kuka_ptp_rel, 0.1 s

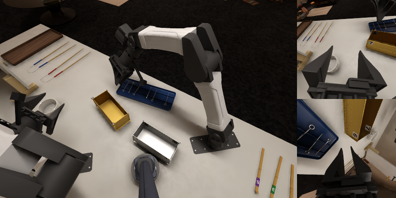R joints 38 35 75 45 55 9, 369 71 886, -7 67 -74, -58 58 57, 24. L joints -60 -44 156 52 26 83, 264 312 950, 84 -34 -43, -51 -78 -37, 75. Camera -75 -1 1394, 55 -8 -83, -15 -99 0

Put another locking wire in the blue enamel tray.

R: PTP_REL {A1 3.30, A2 -1.17, A3 0.75, A4 -3.25, A5 1.28, A6 -4.29}
